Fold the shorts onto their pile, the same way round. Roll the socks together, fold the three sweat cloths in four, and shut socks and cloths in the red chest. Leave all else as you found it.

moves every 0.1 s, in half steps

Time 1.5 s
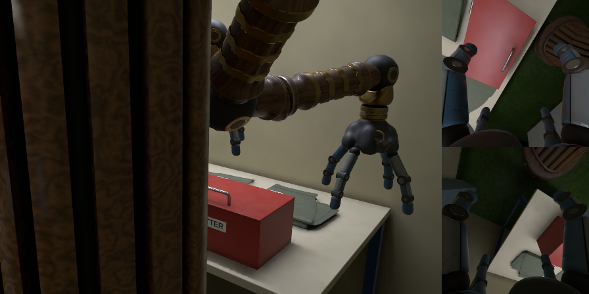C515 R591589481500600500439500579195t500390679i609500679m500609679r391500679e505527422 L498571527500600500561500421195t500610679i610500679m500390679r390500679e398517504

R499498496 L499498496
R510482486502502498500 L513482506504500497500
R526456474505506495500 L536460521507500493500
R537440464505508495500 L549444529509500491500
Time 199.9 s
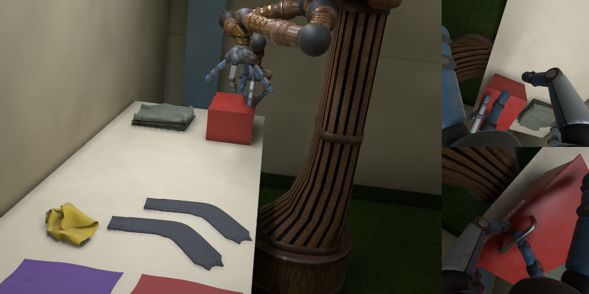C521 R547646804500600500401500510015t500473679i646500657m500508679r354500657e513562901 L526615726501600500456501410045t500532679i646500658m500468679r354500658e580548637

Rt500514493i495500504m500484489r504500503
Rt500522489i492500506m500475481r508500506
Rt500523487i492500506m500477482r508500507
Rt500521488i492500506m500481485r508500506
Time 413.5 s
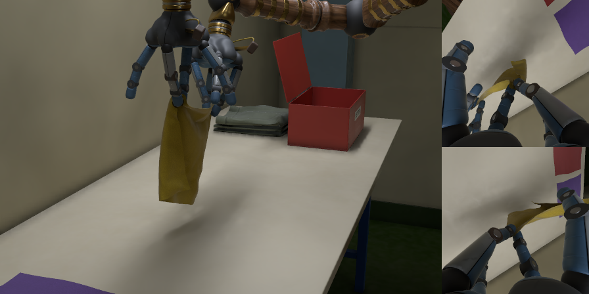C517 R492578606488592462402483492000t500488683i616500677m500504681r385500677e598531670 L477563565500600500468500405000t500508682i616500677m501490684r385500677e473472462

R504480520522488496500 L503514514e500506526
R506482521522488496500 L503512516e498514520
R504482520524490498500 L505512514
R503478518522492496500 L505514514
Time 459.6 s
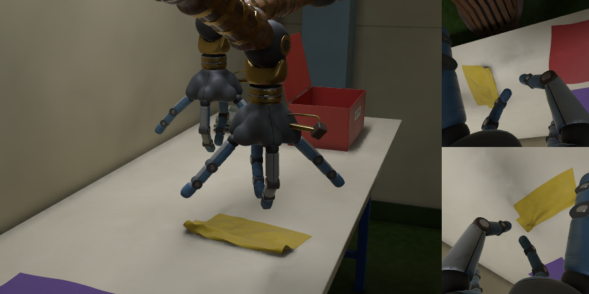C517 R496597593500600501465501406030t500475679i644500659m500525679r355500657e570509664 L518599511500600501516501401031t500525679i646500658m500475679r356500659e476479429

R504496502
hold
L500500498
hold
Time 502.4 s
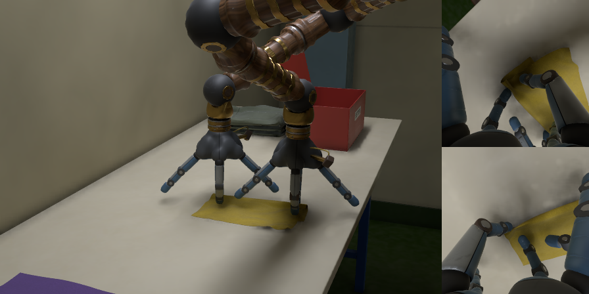C517 R498642620500600500499500400023t500478678i646500657m500522678r354500657e580526665 L546641601500600500481500402030t500525679i646500658m500475679r354500657e498520524

R501500492t500504500m500496500 L499500490t500496500m500506499
R503500492t500504501 L499500490t500496501m500506500
R503500492t500504501m500496501 L499500492t500496501
R503500492t500504501m500496501 L501498492t500496501m500505500
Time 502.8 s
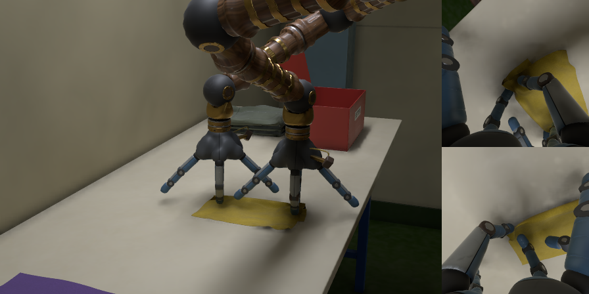C517 R498641619500600500499500400015t500483679i646500657m500518679r354500657e580526665 L546641599500600500481500402019t500520679i646500658m500480679r354500657e497520523

R501502490t500505500m500496500 L501500490t500495500m500506499
R501502490t500506500m500495500 L499500490t500495500m500506500
R501502490t500506500m500495500 L499500492t500495500m500505500
R501502490t500505500 L499500492t500496500m500505500
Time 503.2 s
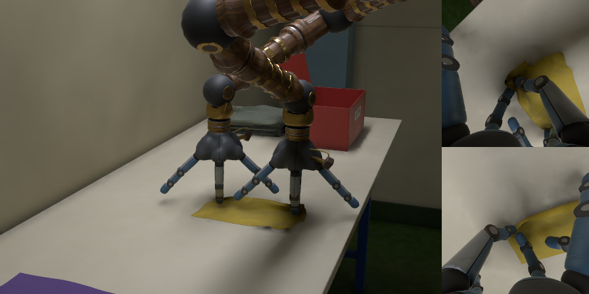C517 R498641617500600500499500400003t500490679i646500657m500512679r354500657e579526665 L545641598500600500481500402007t500513679i646500658m500486679r354500657e496520521

R503502490t500506500m500495500 L499500490t500495500m500506499
Rt500506500m500495500 L501500492t500496500m500506499
Rt500507500m500494500 Lt500496500m500506499
Rm500493501 Lt500495500m500507501
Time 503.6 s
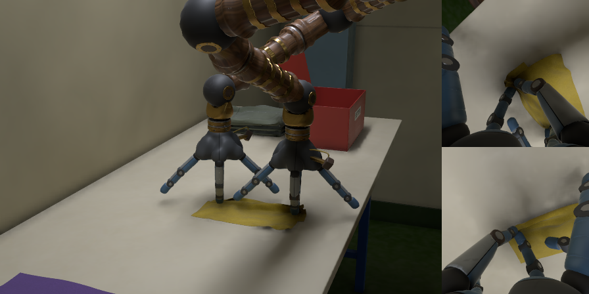C517 R498641617500600500499500400000t500494681i646500657m500509681r354500657e579526665 L545641597500600500481500402001t500510680i646500658m500489680r354500657e495520521

Rt500507497m500491497 Lt500497500m500505500
Rt500517492i495500504m500481487r506500505 Lt500489494i498500501m500515491r502500502
Rt500526485i493500506m500471476r507500506 Lt500479488i495500504m500528482r506500505
Rt500529483i492500506m500467474r508500506 Lt500473483i492500507m500536474r510500508
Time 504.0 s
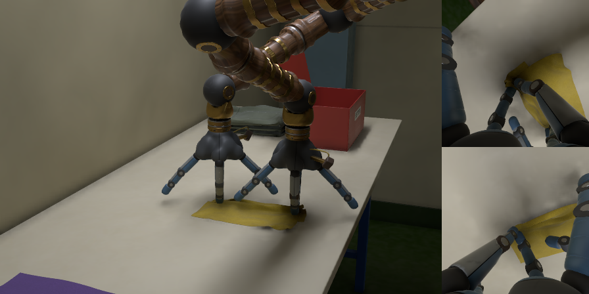C517 R498641617500600500499500400000t500496681i641500661m500509680r359500662e579526665 L545641597500600500481500402000t500510681i643500660m500490681r357500661e495520521

Ri492500506r508500506 Lt500474483i492500506
Ri492500506r508500506 Li492500506r508500506
Ri492500505r508500505 Li492500506r508500506
Ri492500505r508500505 Li492500505r508500505
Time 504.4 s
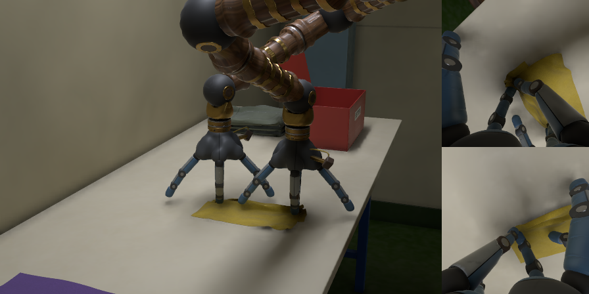C517 R498641617500600500499500400000t500497681i632500668m500509681r369500669e579526665 L545641597500600500481500402000t500510681i633500668m500491681r367500668e495520521

R502498496i492500505r508500505 L502496498i492500505r508500505
R502486498i492500505r508500505 L502484498i492500505r508500505e498488502
R502474498i492500505r509500505 L502474500i492500505r508500505e496482502
R502466500i491500504r509500504 L502468500i492500504r507500504e494480500
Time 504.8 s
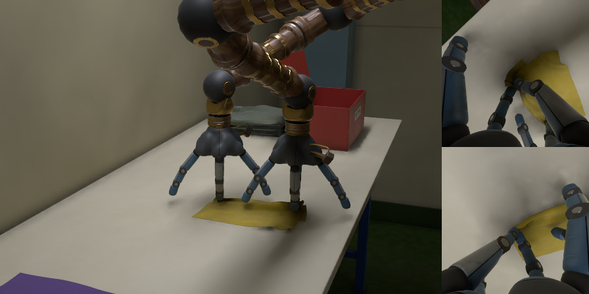C517 R498638617500600500499500400000t500497681i623500674m500510681r378500674e580524665 L545637597500600500481500402000t500510681i624500674m500491681r377500674e495518521

R502466500i493500503r507500503 L502468498i495500502r504500502e494482500
R502468498i495500502r505500502 L502468498i497500501r502500501
R502476500i497500501 L500474500i496500501r502500501
Ri498500501
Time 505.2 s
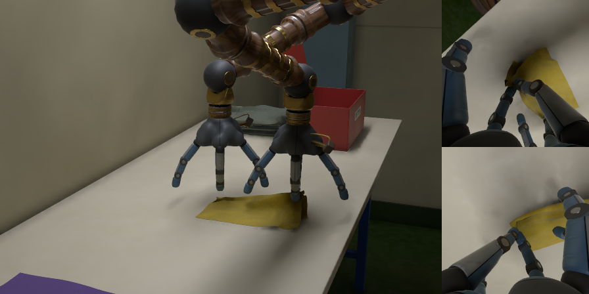C517 R498632617500600500499500400000t500497681i616500676m500510681r384500677e581521667 L545631597500600500481500402000t500510681i617500676m500491681r380500676e493514521

Rt500498499i512500494m500496498r488500494 L502498498
R500498496t500497498i520500489r480500489 Li499500501
Ri522500487m500497498r477500487 Lr501500500
Ri517500488r483500488
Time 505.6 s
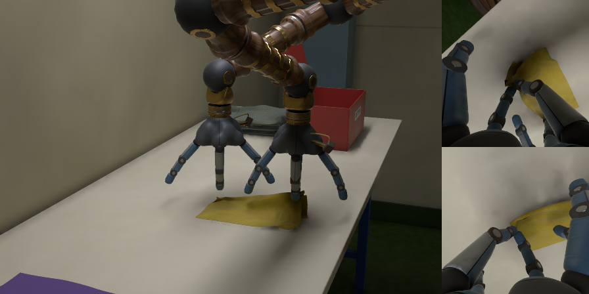C517 R498632617500600500499500400000t500492680i636500666m500508680r364500666e581521667 L545631598500600500481500402000t500510681i616500677m500491681r382500676e493514521

Rt500503498i510500492m500496498r490500492 Lr501500500
R502498496t500505497i504500497m500494497r497500497 Lr502500501
Ri498500502r502500501 L500500496
Ri496500504m500495497r504500504 Lr502500501
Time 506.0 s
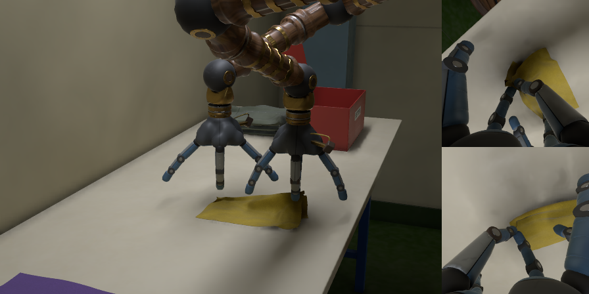C517 R498632617500600500499500400000t500492680i641500662m500508679r360500662e581521667 L545632597500600500481500402000t500510681i615500677m500491681r383500677e493514521

Ri495500504
Rr504500503
Ri499500500m500495497r501500501
Ri498500502
Rt500504497i496500503r502500501 L504506502
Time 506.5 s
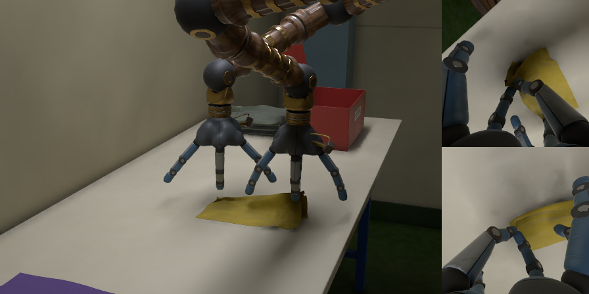C517 R498632617500600500499500400000t500492679i637500665m500508679r361500664e581521667 L545632597500600500481500402000t500510681i615500677m500491681r384500677e493514521

Rr501500500 L506516506
Ri499500500 L506520506
Rt500504498i500500499r503500502 L504518506
Rt500503498i499500501m500496498r505500503 L506518506
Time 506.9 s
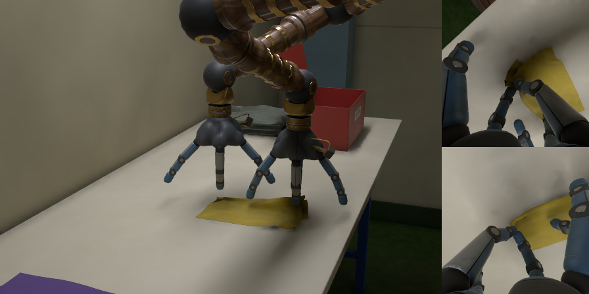C517 R498632617500600500499500400000t500492679i634500667m500507679r364500665e581521667 L546636599500600500481500402000t500510681i615500677m500491681r384500677e495517522

L506516506
L504510502
Ri499500500 L500502500e502498502
Ri501500499
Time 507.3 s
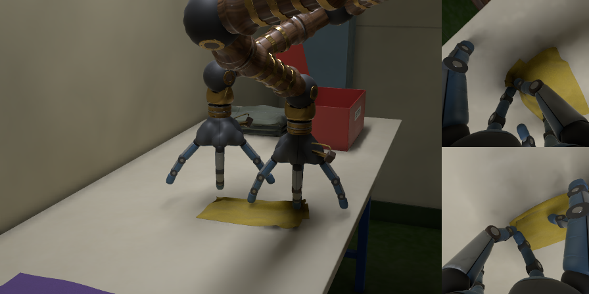C517 R498632617500600500499500400000t500491679i632500669m500507679r369500668e581521667 L547638600500600500481500402000t500510681i615500677m500491681r384500677e497519524

Ri501500499m500497498
Ri499500500 L502498498t500475483m500536475
Ri499500501 L504494502t500486489i508500496m500523484r492500496
Rt500503498m500497498 L504490504t500506496i517500491m500494498r483500491
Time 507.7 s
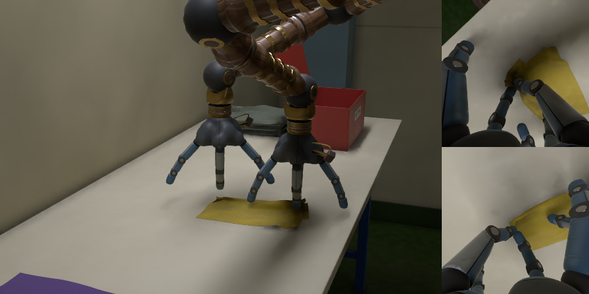C517 R498632617500600500499500400000t500491679i632500668m500507679r369500668e581521667 L547638601500600500481500402000t500510681i616500677m500491681r383500677e497518524

L504488506t500519499i529500481m500486496r473500482
Ri499500500 L504490506t500519500i523500484m500475499r478500485
Ri500500499 L504494502t500518501
Ri500500499 Lt500508500i506500495m500487502r493500494
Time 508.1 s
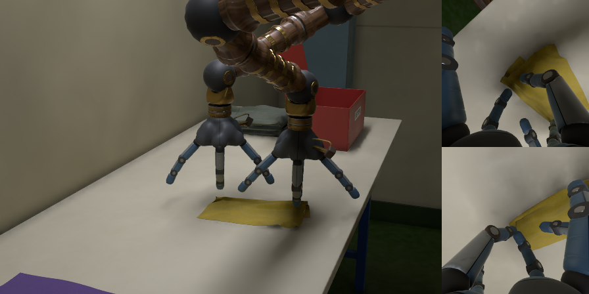C517 R498632617500600500499500400000t500491679i631500669m500507678r369500668e581521667 L547636603500600500481500402037t500529679i643500660m500472678r356500660e498517525

Ri501500500 Lt500503500
hold
R500498496t500502498m500498498 L500496496r497500497
R497494488t500495500i502500498m500505500r496500498 L499486490r496500496
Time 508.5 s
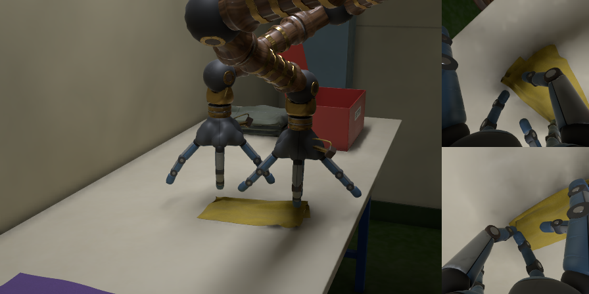C517 R498632617500600500499500400000t500491679i632500668m500507678r369500668e580521667 L547636602500600500481500402045t500532679i646500657m500468679r357500660e497517525

R494488477t500481502i509500493m500518501r491500494 L497472484
R494486473t500479501i512500491m500519499r487500490 L496466480
R494488471t500481500i512500491m500523501r489500491 L496468478r497500497e483480485
R491492465t500490499m500515501e475498486 L491480465e478480478
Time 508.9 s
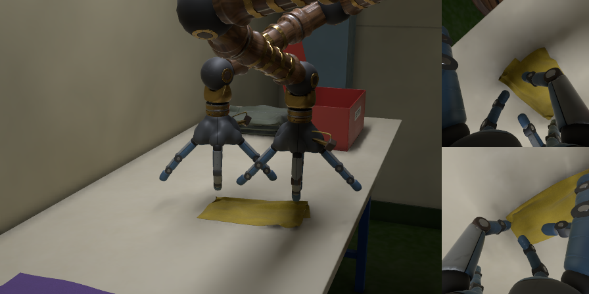C517 R497630612500600500499500400034t500471679i643500660m500525677r357500660e578521666 L546630599500600500481500402045t500532679i646500657m500468679r357500660e494513521

R487494459 L484492451e473488464
R485496457t500499500m500503501 L478496442e471492458
R485496457i502500498 L480496442r497500497e471490456
R487494457t500501500m500499500 L480496444e473492456
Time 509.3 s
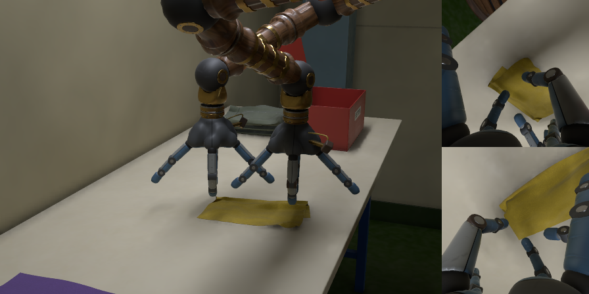C517 R493629603500600500499500400047t500466679i644500659m500534679r354500657e571521662 L542628587500600500481500402045t500532679i646500657m500468679r358500661e487510513

R489494461 L482496446e477494458
R494496475 L491496467r497500497e488496477
Rt500501500m500499500 L499498488
L502500498r497500497
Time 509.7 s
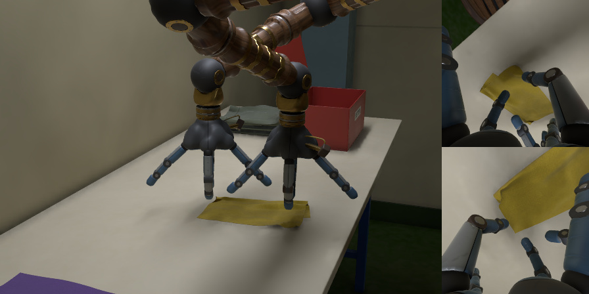C517 R492628598500600500499500400045t500467679i644500659m500533679r354500657e568521659 L540628580500600500481500402045t500532679i646500657m500468679r360500662e484509507

Lr497500497
Lr497500497
R500498496 Lr494500494
hold
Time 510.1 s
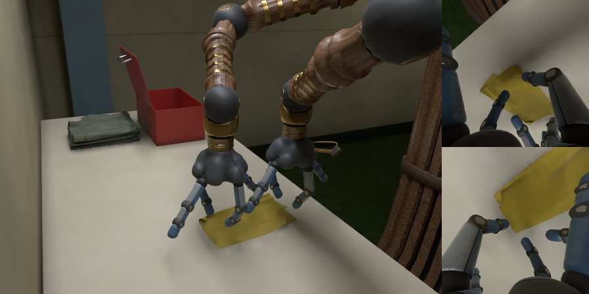C522 R504623449500600500572500431044t500468679i644500659m500532679r354500657e511516546 L549623472500600500559500419045t500532679i646500657m500468679r361500664e565504381

R503498498
hold
R502498499
hold
hold
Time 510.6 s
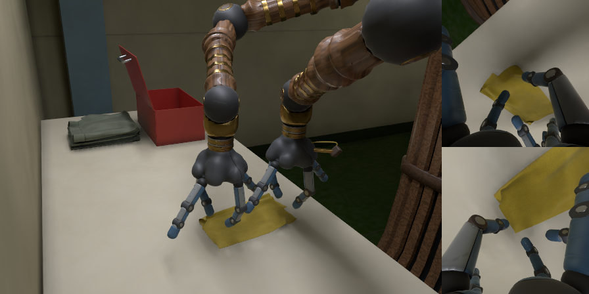C522 R503623449500600500572500431044t500468679i644500659m500532679r354500657e511516546 L549623472500600500559500419045t500532679i646500657m500468679r360500663e565504381

R506514498t500502499i502500498m500497499 L502514503t500498499m500503499
R509530495t500506497i499500500m500490496r503500503 L501530507t500494497i498500502m500509496r496500496
R509536495t500502499i502500498m500497499r500500501 L499536508t500498499i499500500m500503499r494500495
R508532494t500506498i500500499m500491496r504500504 L499534508t500495498i498500502m500508497r496500497
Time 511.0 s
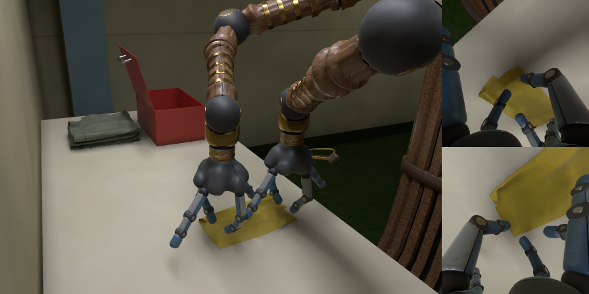C522 R505630448500600500572500431035t500472677i641500662m500526677r355500658e512520545 L549630473500600500559500419035t500529677i644500659m500473677r359500662e565508384

R506524495t500509496i498500501m500487494r507500506 L501526504t500492497i494500505m500511495r501500500e500516510
R504518499t500498502i505500495m500504502r499500499 L503518500t500490496i492500506m500514493r507500506e499506506
R503516500m500508504 L503512500t500504502i504500496m500493503r496500497e501508504
R503514500i512500490 L503514500t500508504
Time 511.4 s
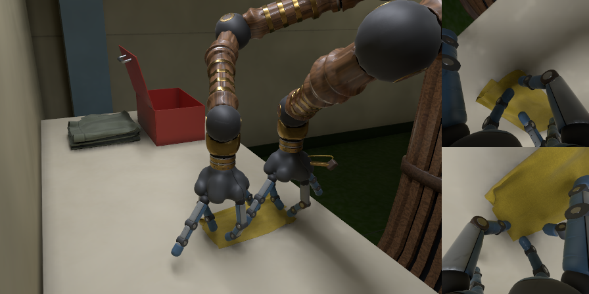C522 R505634447500600500572500431036t500471678i639500663m500527678r355500659e513523543 L549634474500600500559500419025t500524676i640500662m500480675r359500662e565511386

R502514499 L502514499
R502514499i505500496 L502514499
Ri503500497 Li501500499
R504502499i501500499
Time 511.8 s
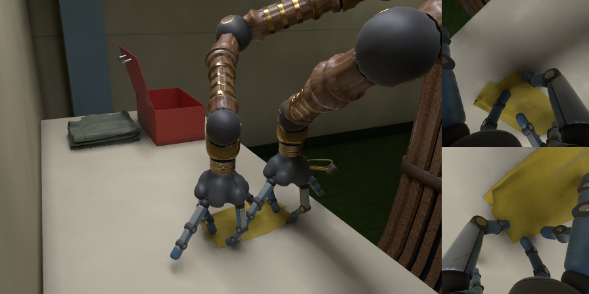C522 R505636447500600500572500431039t500471678i646500658m500529679r354500658e513524543 L548636474500600500559500419039t500530679i646500657m500471678r354500658e565513386

hold
hold
R501502502t500504500m500496500 L501500502t500495500m500504500
R498502504 L498500504
R498502504t500504500m500496500 L498500504
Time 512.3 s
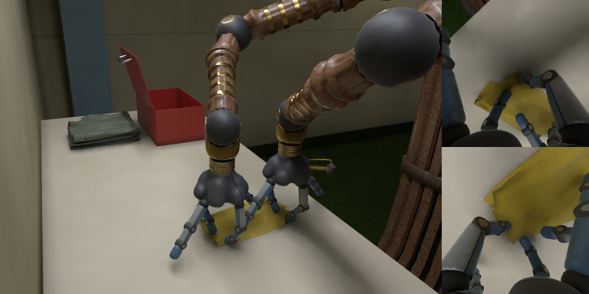C522 R504636448500600500572500431031t500475678i647500657m500526678r354500658e513524543 L548636475500600500559500419031t500525679i646500657m500474678r354500658e565513387

R498502504t500504501m500496501 L498500504t500495500m500504501
R498502504t500503501m500496501 L498498504
R497502505t500503501m500496501 L498498504t500496500m500503501
R497502505t500504500m500495500 L498500504t500495500m500504500
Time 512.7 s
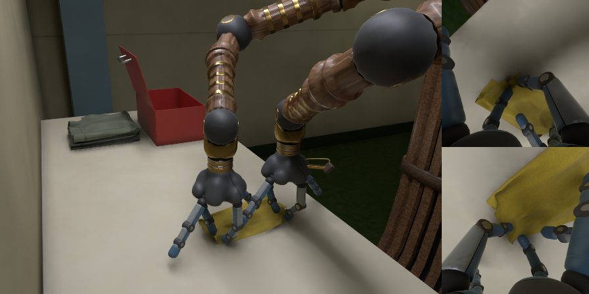C522 R503636449500600500572500431021t500480678i647500657m500521679r354500658e513524544 L547636476500600500559500419022t500521679i646500657m500479678r354500658e565513388

R498502504t500504500m500495500 L498500507m500504500
R498502504t500504500m500495500 L498500507t500495500m500504501
R498502504t500503501m500496501 L498500504t500495500m500503501
R497502505t500503501m500496501 L498498504m500503501
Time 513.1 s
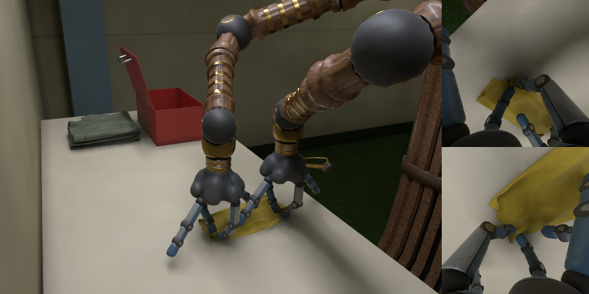C522 R502636450500600500572500431009t500486678i647500657m500514679r354500658e513524545 L546636477500600500559500419010t500515679i646500657m500485678r354500658e565514389

R498502504t500503501m500496501 L498500504t500495500m500504500
R500502503t500504501m500495500 L500500503t500495500m500504500
Rt500504500m500495500 Lt500495500m500504501
Rt500504500m500495500 Lt500495500m500504501
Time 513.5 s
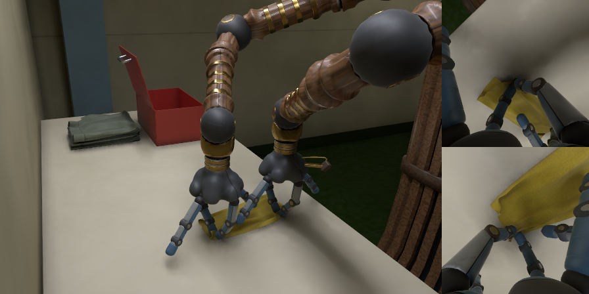C522 R502636451500600500572500431001t500490679i647500657m500510679r354500658e513524546 L546636478500600500559500419001t500510679i646500657m500489679r354500658e565514390

Rt500501499m500498499 Lt500495500m500505500
Rt500510495i497500503m500486492r503500502 Lt500493500m500506502
Rt500518489i493500506m500475483r506500505 Lt500492497m500508496
Rt500524485i493500506m500468477r508500506 Lt500483490i495500504m500521487r505500505
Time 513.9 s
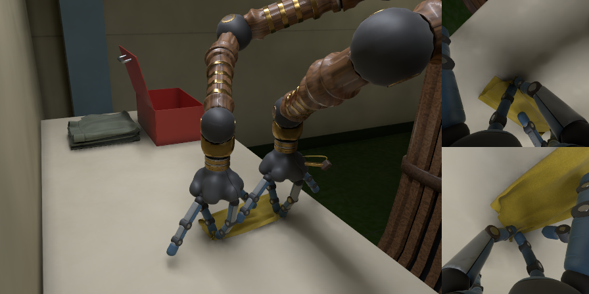C522 R502636451500600500572500431000t500490679i643500661m500510679r358500661e513524545 L546636478500600500559500419000t500511683i646500657m500491682r354500658e565514389

Rt500523485i492500507r508500506 Lt500473483i492500506m500534478r507500506
Ri492500506r508500506 Lt500471482i492500506m500538476r508500506
Ri492500506r508500506 Lt500472482i492500506r508500506
Ri492500506r508500505 Li492500506m500536475r508500506
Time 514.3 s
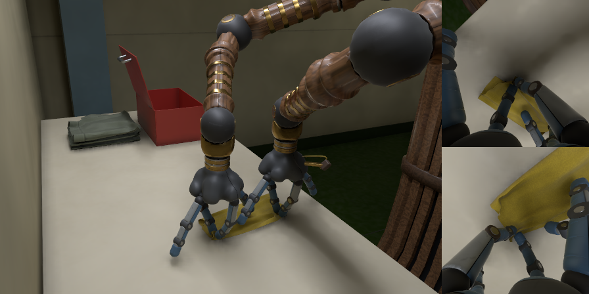C522 R502636451500600500572500431000t500490679i633500668m500510679r367500668e513524545 L546635478500600500559500419000t500511683i636500665m500493682r364500665e565514390

Ri492500505r508500505 Li492500505r508500505
R501496502r508500505e496492498 L502498499i492500505r508500505
R499484506i497500502r508500505 L501486502i492500505r508500505e496486501
R498472507i496500502r509500505 L499474506i493500504r508500505
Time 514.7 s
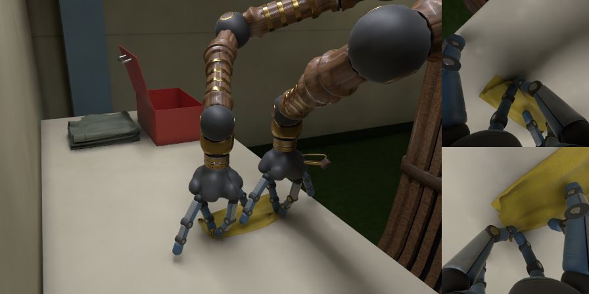C522 R501634451500600500572500431000t500490679i627500672m500510679r377500674e513522546 L545634478500600500559500419000t500512683i627500671m500494682r373500671e564512390

R499468508i495500502 L499468508i493500504r509500505
R501468507i497500501r505500502 L501470507i493500504r508500504
R499468506i496500502r504500501 L501470507
R499470506i495500503r503500501 L498470507i494500503r505500502
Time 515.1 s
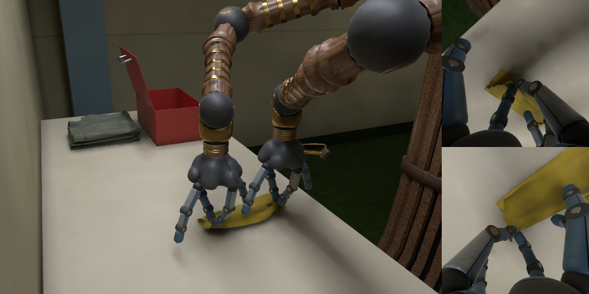C522 R501627453500600500572500431000t500490679i622500674m500510679r384500677e512518549 L545627480500600500559500419000t500512683i620500675m500494682r382500676e563509390

R498472507 L498472507
R498480504i497500501 L501482504
L501492502i498500501
hold
Ri498500501
